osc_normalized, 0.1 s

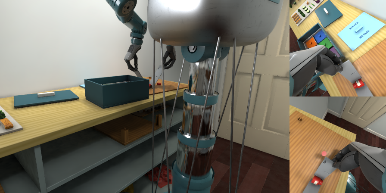R 471 -236 942, 19 50 -84, -7 -85 -52, 0, tips 15 41 124, 24 51 126, 6 53 125. L 473 -16 942, 17 -49 -85, 5 -86 51, 0, tips 15 -40 124, 24 -51 125, 6 -53 124. Base. Camera -415 565 1068, 78 -57 -27, -59 -81 2

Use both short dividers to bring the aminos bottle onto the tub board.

[0.000, 0.000, 0.000, 0.000, 0.000, 0.000, 0.99, 0.000, 0.000, 0.000, 0.000, 0.000, 0.000, 0.000, 0.000, 0.000, -0.001, 0.006, 0.000, 0.000, 0.000, 0.000, 1.00, 0.000, 0.000, 0.000, 0.000, 0.000, 0.000, 0.000, 0.000, 0.000, 0.000, 0.000, 0.000]
